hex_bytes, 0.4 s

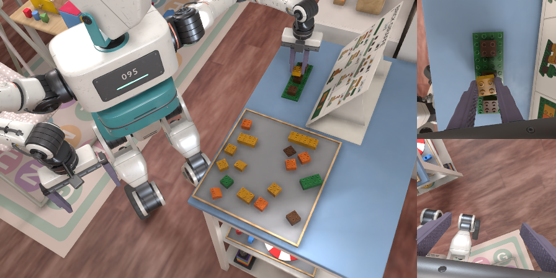R -405 839 415, 0 100 0, -86 0 -50, 128. L 221 1004 969, -1 100 -1, 94 1 -34, 30. Camera 1829, -9 82 56, 99 11 0

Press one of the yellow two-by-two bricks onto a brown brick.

800800800800800800000AA787E82F7FC7F992BD77
